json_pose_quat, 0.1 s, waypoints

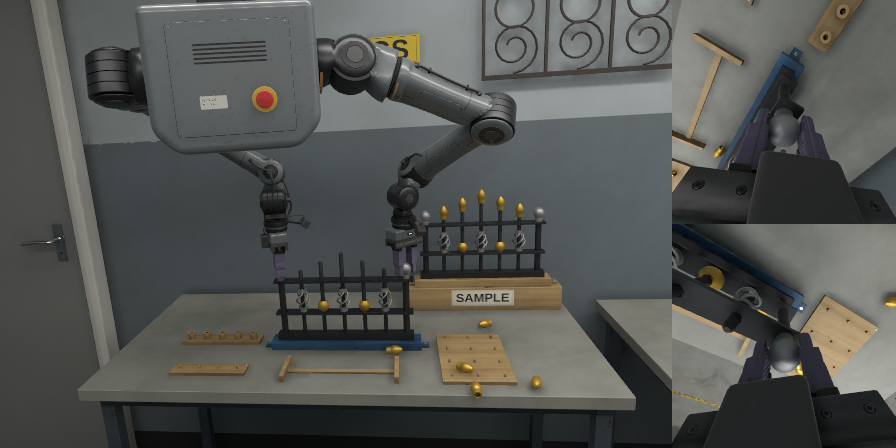R 234 -399 996, 0 0 -100, 43 -90 0, 34. L 322 -50 997, 0 0 -100, 99 12 0, 34. Base. Camera -1088 -66 1468, 97 -11 -24, -12 -99 -6
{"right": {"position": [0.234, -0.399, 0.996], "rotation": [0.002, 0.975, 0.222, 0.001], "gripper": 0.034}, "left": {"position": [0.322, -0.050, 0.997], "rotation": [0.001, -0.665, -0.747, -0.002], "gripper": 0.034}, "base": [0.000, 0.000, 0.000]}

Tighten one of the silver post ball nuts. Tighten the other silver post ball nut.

{"right": {"position": [0.234, -0.399, 0.995], "rotation": [0.000, 1.000, -0.017, 0.000], "gripper": 0.023}, "left": {"position": [0.322, -0.051, 0.996], "rotation": [0.001, -0.814, -0.581, 0.000], "gripper": 0.023}, "base": [0.000, 0.000, -0.001]}
